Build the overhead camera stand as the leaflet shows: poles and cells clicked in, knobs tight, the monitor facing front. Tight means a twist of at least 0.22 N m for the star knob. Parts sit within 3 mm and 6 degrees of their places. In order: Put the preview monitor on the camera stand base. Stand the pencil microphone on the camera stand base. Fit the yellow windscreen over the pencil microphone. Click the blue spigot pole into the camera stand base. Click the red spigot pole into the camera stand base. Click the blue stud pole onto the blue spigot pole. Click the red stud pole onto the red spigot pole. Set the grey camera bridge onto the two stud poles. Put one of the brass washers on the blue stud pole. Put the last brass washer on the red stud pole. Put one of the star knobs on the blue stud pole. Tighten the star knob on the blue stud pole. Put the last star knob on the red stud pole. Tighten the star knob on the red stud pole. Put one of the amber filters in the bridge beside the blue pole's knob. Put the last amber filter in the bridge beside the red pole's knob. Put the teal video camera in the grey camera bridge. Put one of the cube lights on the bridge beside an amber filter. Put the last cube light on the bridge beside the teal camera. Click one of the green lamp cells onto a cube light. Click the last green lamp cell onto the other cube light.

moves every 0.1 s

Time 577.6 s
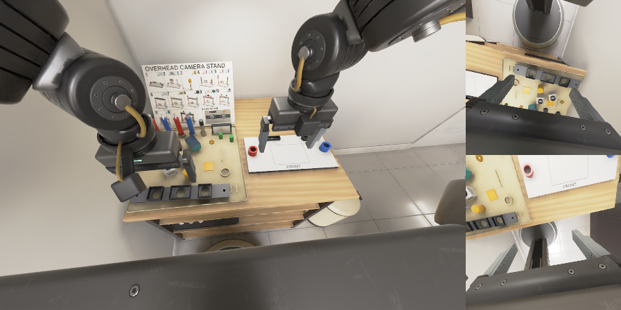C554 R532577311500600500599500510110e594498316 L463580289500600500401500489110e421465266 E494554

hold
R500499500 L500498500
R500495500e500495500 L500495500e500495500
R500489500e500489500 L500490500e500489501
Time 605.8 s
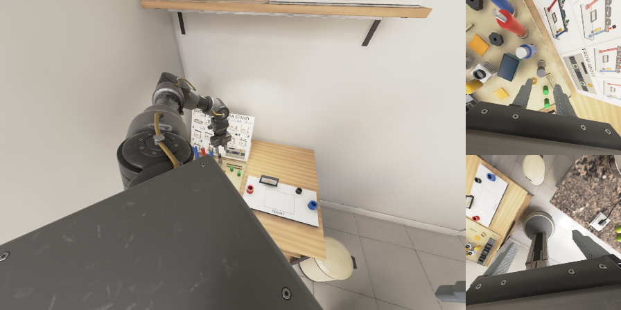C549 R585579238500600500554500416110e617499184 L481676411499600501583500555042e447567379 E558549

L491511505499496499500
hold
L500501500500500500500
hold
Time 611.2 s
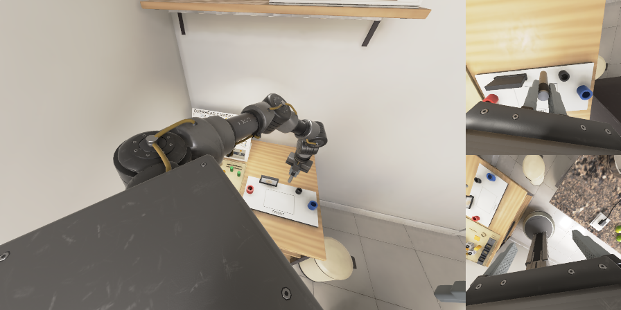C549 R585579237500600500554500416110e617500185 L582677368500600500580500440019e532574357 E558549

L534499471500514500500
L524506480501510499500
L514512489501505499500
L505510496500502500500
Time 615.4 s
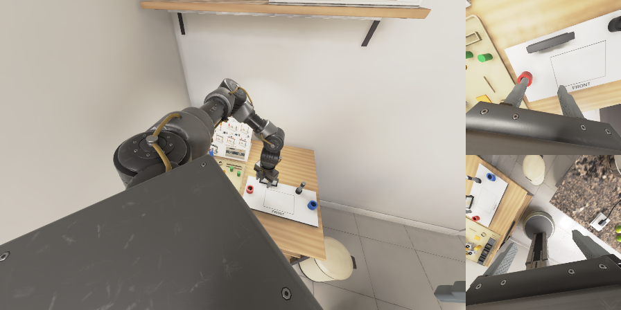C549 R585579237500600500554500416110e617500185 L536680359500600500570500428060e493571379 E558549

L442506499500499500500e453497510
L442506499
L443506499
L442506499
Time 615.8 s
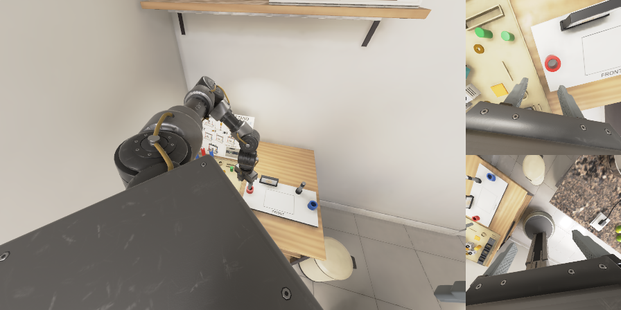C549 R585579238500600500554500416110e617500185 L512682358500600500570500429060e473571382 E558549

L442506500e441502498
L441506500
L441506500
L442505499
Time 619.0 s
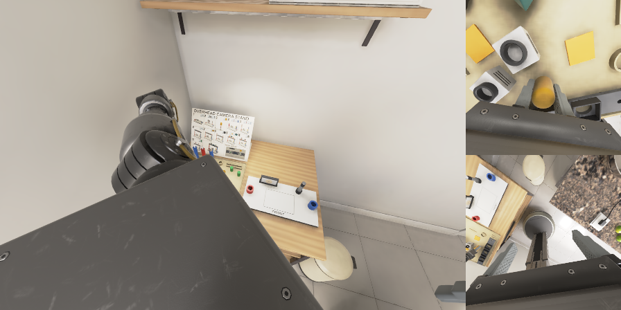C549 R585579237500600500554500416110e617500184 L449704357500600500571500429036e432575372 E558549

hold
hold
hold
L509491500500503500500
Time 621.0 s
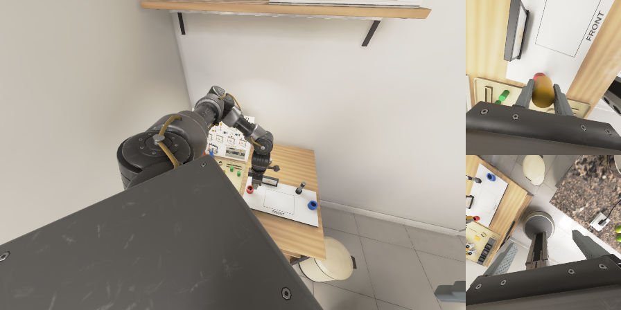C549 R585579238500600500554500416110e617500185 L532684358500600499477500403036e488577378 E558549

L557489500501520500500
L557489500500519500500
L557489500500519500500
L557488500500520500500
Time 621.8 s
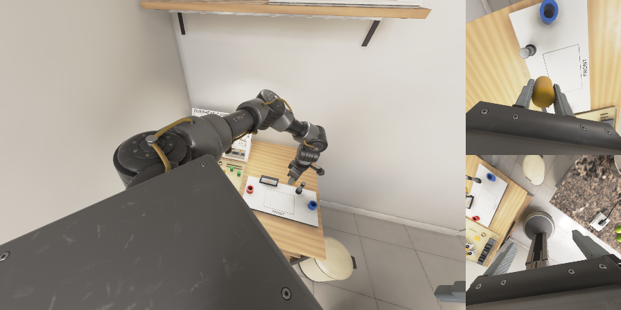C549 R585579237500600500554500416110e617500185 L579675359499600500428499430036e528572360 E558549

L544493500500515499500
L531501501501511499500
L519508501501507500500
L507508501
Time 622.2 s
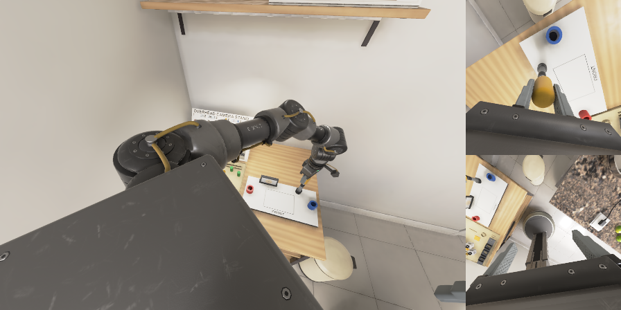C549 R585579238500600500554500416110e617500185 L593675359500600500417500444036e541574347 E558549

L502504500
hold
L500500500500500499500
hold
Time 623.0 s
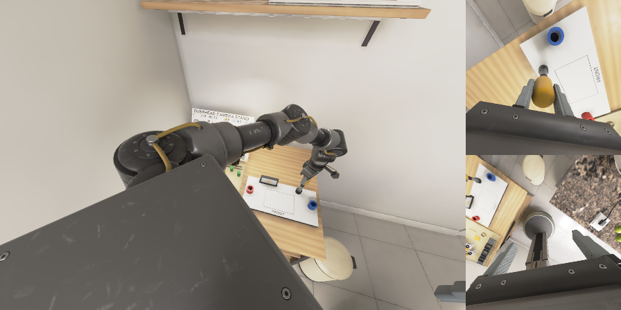C549 R585579238500600500554500416110e617500185 L594677359500600500417500444036e542576346 E558549

L499515500500500501500
L499514500
L500514499
L500513500
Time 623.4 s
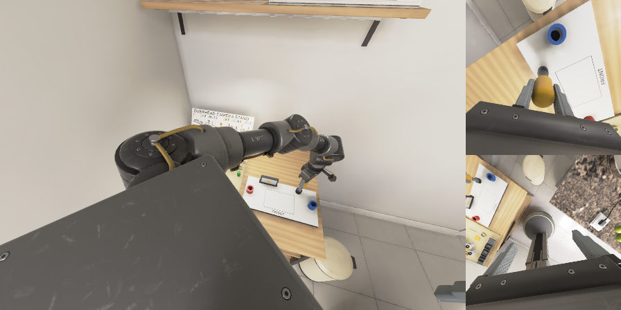C549 R585579238500600500554500416110e617500185 L594683359499600500417499444036e543581341 E558549

L500514499
L500512500
L500508499
L500503501
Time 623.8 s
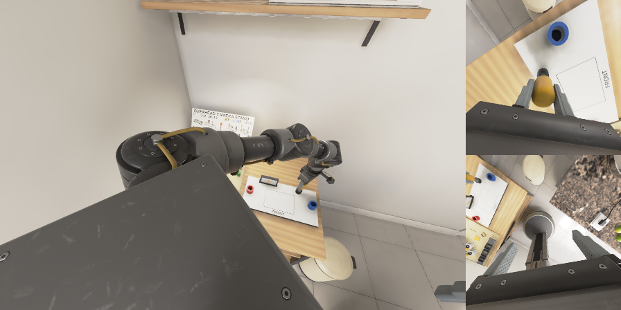C549 R585579238500600500554500416110e617500185 L594687359500600500417500444036e544585337 E558549

hold
hold
hold
L500500500500500500516
hold
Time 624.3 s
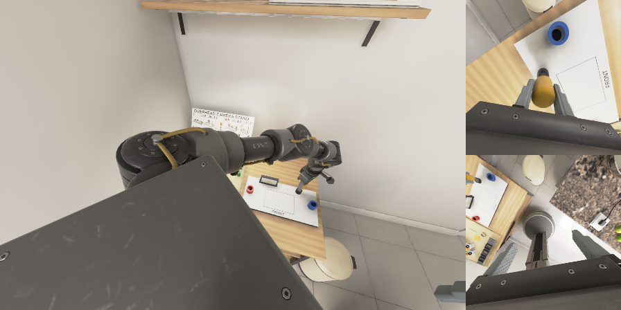C549 R585579238500600500554500416110e617500185 L594687359500600500417500444040e545586336 E558549

hold
hold
L499492500
L499476500
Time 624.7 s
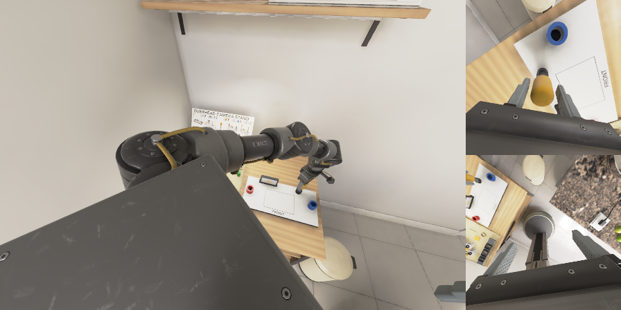C549 R585579238500600500554500416110e617500185 L593685359499600500417500444052e544585338 E558549

L500463501
L499460500
L491468503500497500495
L479480509500493501500
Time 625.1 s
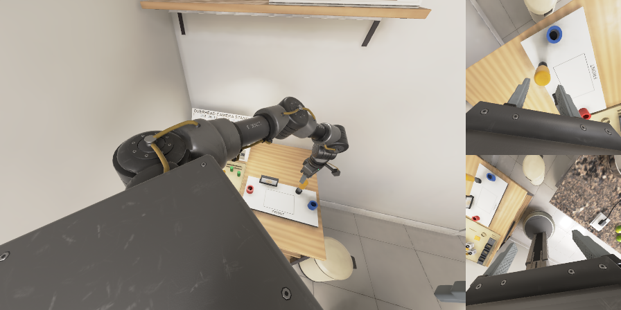C549 R585579238500600500554500416110e617500185 L591671360500600501419500442052e540572349 E558549

L465491516501489502500
L454496521502486502500
L448497524502484502500
L446497525502483502500
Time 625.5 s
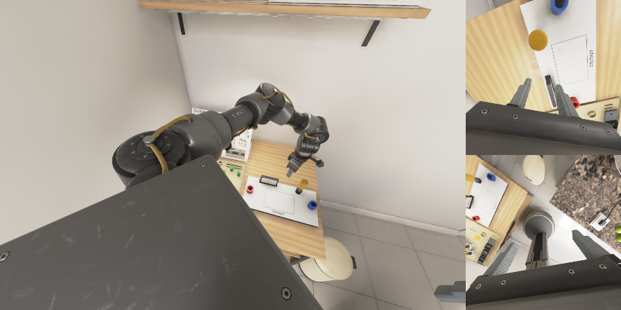C549 R585579237500600500554500416110e617500184 L573669368497600503432500427047e525568364 E558549

L445497524501483503500
L445497524501483503500
L446497523501483503500
L446497524502483503500
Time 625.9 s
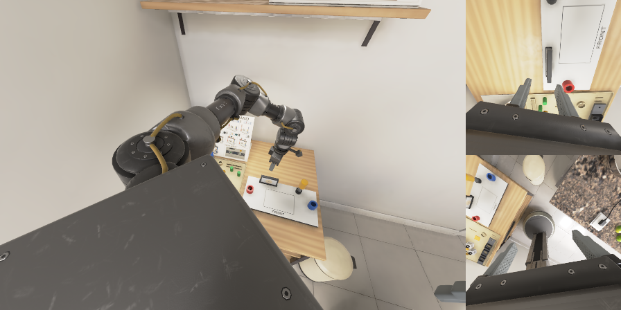C549 R585579238500600500554500416110e617500185 L550668378492600504452500412047e506567375 E558549

L446497524501483503500
L445498524501483503500
L445498523501483503500
L445497523501483503500
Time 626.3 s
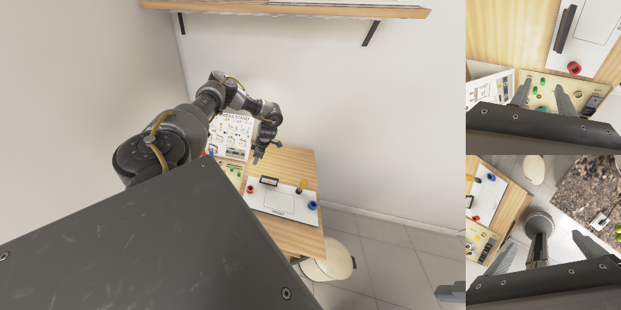C549 R585579237500600500554500416110e617500184 L528667388488599503475500403047e488565380 E558549

L446497524501483504500e460493506
L446497524500483504500e462493504
L446497523500483504500e465494503
L445497523500483503500
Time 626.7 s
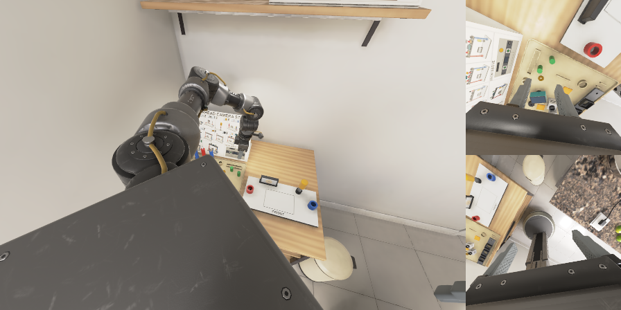C549 R585579237500600500554500416110e617500185 L505666397482598500499500400047e472563383 E558549

L445497523500483503500
L446497523500483503500
L446497523500483504500
L446497523500483504500
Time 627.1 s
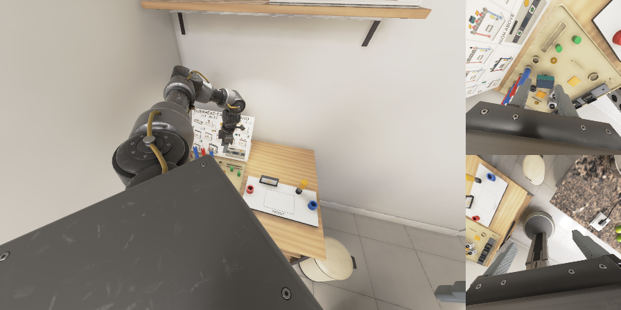C549 R585579237500600500554500416110e618500185 L483664407479598495523500403047e459562382 E558549

L449497522499484503500
L453497520499485503500
L463502516500488502500
L475509510500493502500
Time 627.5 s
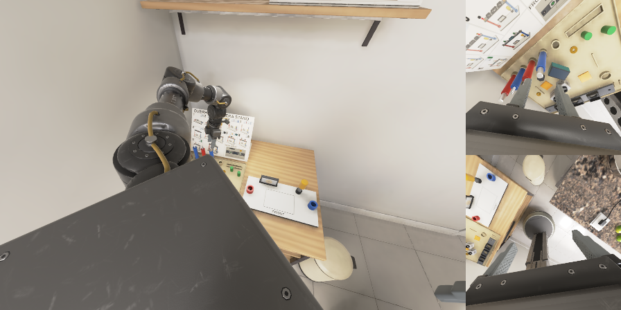C549 R585579237500600500554500416110e618500185 L465665414477597489542500409047e452563381 E558549

L488511505500497501500
L496507502
hold
hold
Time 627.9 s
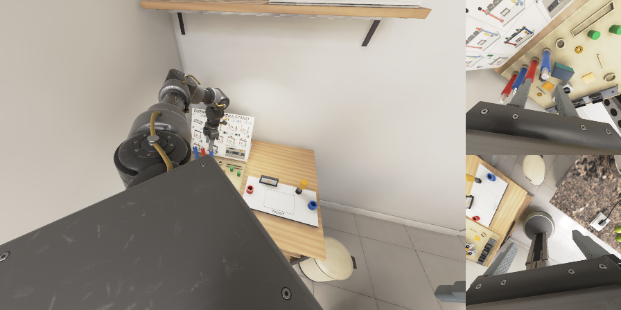C549 R585579237500600500554500416110e617500184 L463667415477597489543500410047e453565381 E558549

hold
hold
hold
L500512500
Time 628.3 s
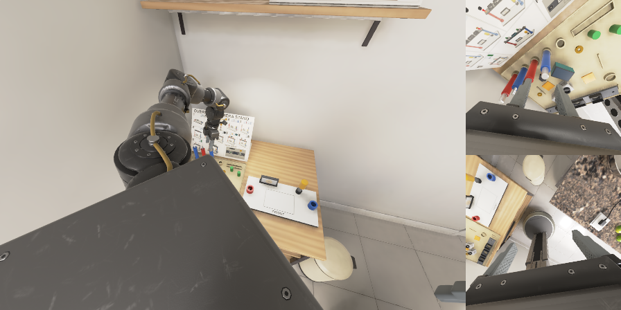C549 R585579237500600500554500416110e617500185 L463667415477597489543500410047e453565381 E558549

L501524500500499500500
L501528500
L501525500
L500523500
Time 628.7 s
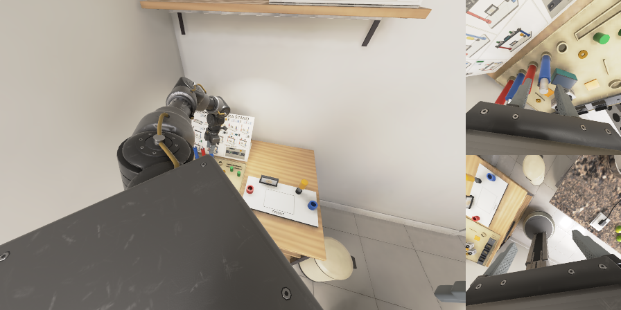C549 R585579237500600500554500416110e617500184 L463678415477597489544500410047e458571381 E558549

L500522500
L500520500
L500518499
L500511500
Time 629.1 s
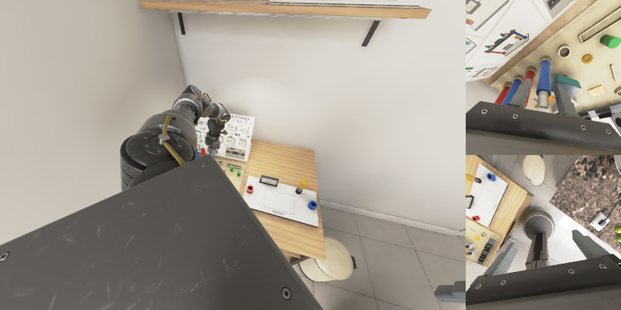C549 R585579237500600500554500416110e617500185 L463686415477597489544500410047e462577380 E558549

hold
hold
L499499499500500500460
L499499499500500500460
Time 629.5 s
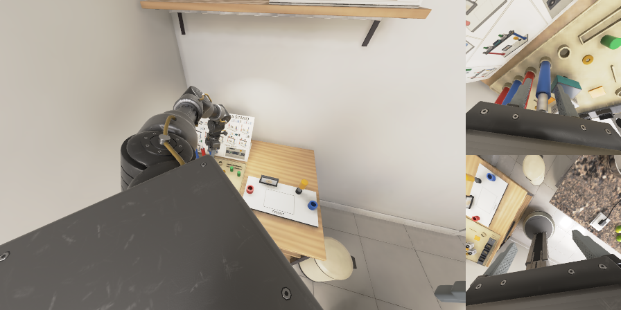C549 R585579238500600500554500416110e617500185 L463687415477597489544500410047e463578380 E558549

L500499500500500500460
hold
L500500500500500500468
hold
L500499500
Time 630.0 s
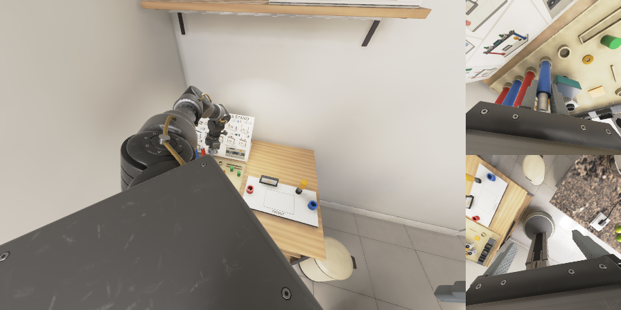C549 R585579238500600500554500416110e617500185 L463687415477597489544500410024e463578380 E558549

L500492500
L500485500
L500482500
L500484499
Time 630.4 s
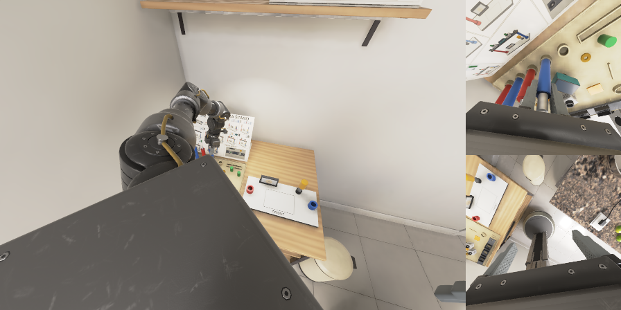C549 R585579237500600500554500416110e617500184 L463682415477597489544500410024e460574380 E558549

L500491499
hold
hold
hold
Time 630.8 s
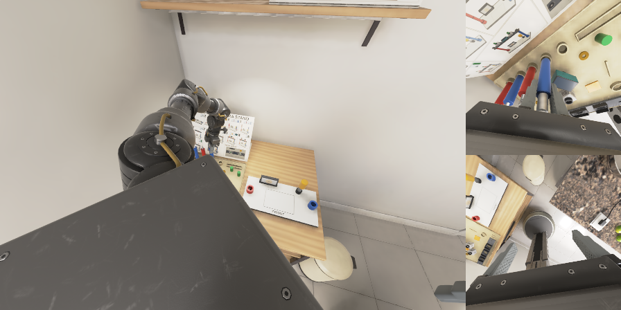C549 R585579237500600500554500416110e617500185 L463680415477597489544500410024e459573381 E558549

hold
L499499499
hold
L499499500
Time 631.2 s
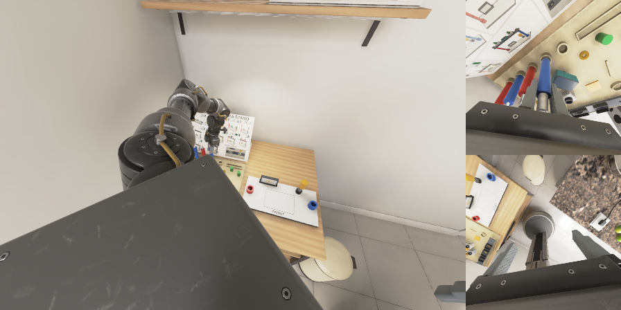C549 R585579237500600500554500416110e617500185 L463680415477597489544500410024e459573381 E558549

hold
hold
hold
L507490495500497500500
L516482488500493500500
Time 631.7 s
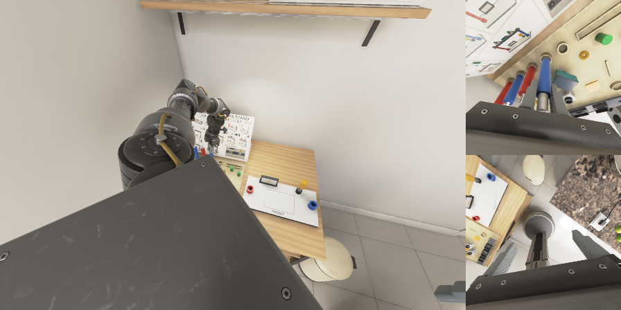C549 R585579237500600500554500416110e617500184 L464679414477597488545500411024e458572380 E558549

L528482479500488500500
L538487471500484500500e503490502
L544489468500481500500
L546489467499480500500
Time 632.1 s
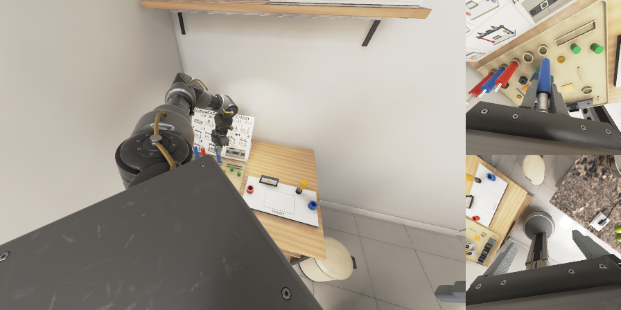C549 R585579237500600500554500416110e617500185 L478672404480597485563501422024e458567382 E558549

L547489467499480499500
L546489466499480499500
L545489466500480500500
L546489467500479500500
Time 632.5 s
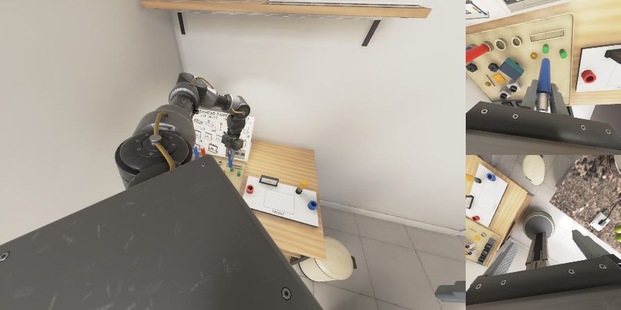C549 R585579237500600500554500416110e617500184 L497668391485597479582500443024e462567382 E558549

L546489467500480500500
L546490467499480500500
L546490467499480500500
L546490467499480500500e522501499
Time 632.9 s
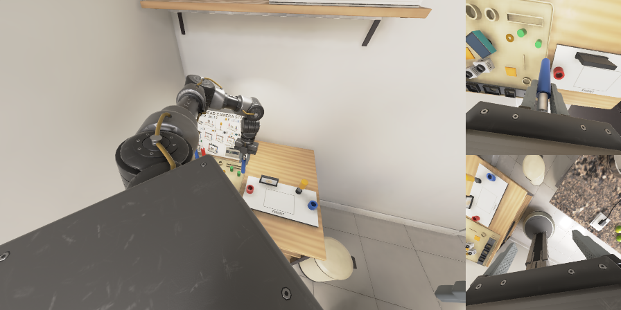C549 R585579237500600500554500416110e617500185 L516664378492597476595500469024e470569382 E558549

L546490468500480500500
L547491469500480500500
L547494471500480499500
L548496472500479499500
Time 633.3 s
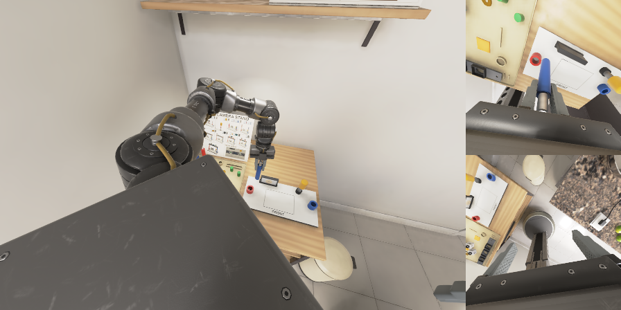C549 R585579238500600500554500416110e617500185 L535661365499597475600500496024e480571381 E558549

L549497473500479500500
L549498475500480500500
L550500476500480500500
L551502477500480500500
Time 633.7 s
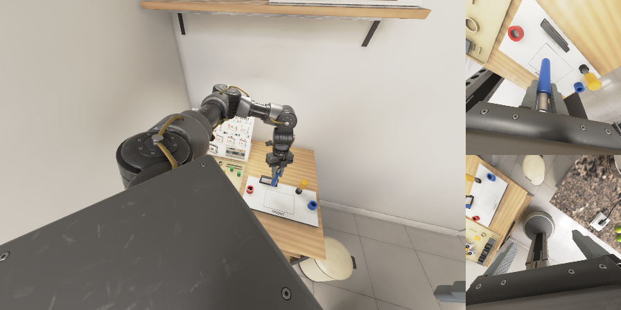C549 R585579237500600500554500416110e617500185 L555660355506597475597500525024e494575377 E558549

L552505477500480499500e539508485
L551506479500480499500
L551507481500480500500
L552508482500480500500
